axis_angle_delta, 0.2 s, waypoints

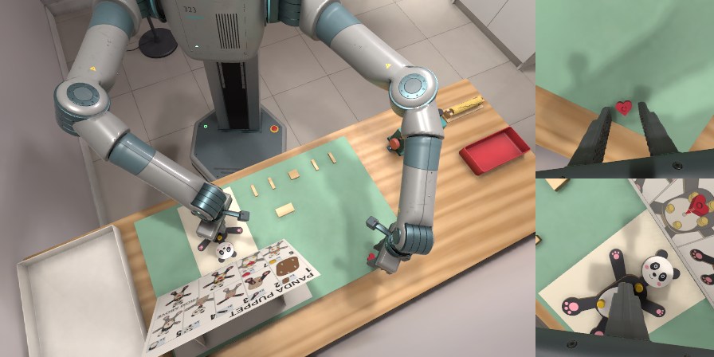R 663 38 56, 0 0 -100, 95 -31 1, 0. L 728 513 49, 0 0 -100, -89 46 0, 43. Base. Camera 893 181 1005, -39 0 -92, -4 100 1

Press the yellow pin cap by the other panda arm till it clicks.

right position: -0.3 0.1 -1.7; rotation: 0.95 0.30 0.05 0.4; gripper: 0.0
left position: 0.1 0.0 -0.1; rotation: 0.32 0.94 -0.11 0.1
base: 0.0 0.1 0.0
